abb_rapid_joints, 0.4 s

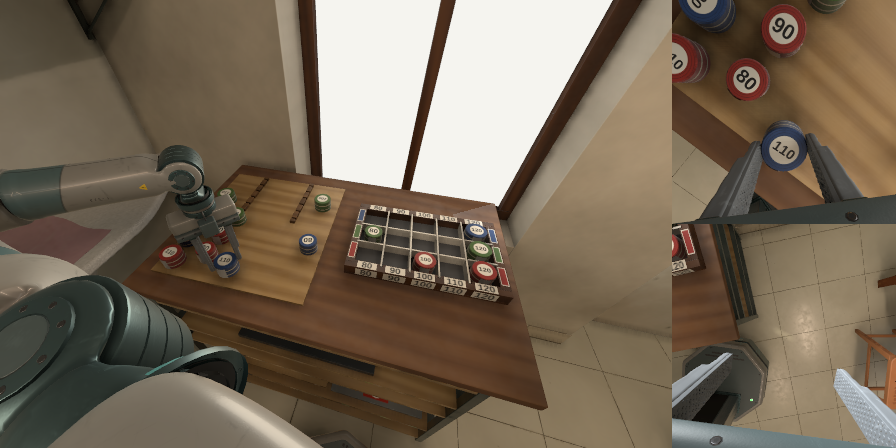R joints -26 130 34 119 -57 75 -134, 473 -338 283, 0 0 -100, 0 -100 0, 128. L joints 100 105 -106 136 -96 87 -80, 300 513 65, 0 0 -100, 93 -36 1, 55. Torso joints 650. Base. Head 35 43. Camera 121 48 579, 59 41 -69, 57 -82 0
T_ROB_R: MoveAbsJ [-25.7,130.3,33.9,119.3,-57.4,74.6,-134.5], vmax, fine, tool0;
T_ROB_R: g_MoveTo 128.0;
T_ROB_L: MoveAbsJ [100.0,105.0,-105.9,136.0,-96.2,87.2,-79.6], vmax, fine, tool0;
T_ROB_L: g_MoveTo 54.9;
Set_torso [649.6];
Set_base [0.0,0.0,0.0];
Set_head [34.8,43.5];

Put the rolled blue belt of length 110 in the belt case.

T_ROB_L: MoveAbsJ [101.2,105.0,-101.1,136.3,-92.2,91.5,-79.7], vmax, fine, tool0;
T_ROB_L: g_MoveTo 45.0;
Set_base [0.1,0.0,0.0];
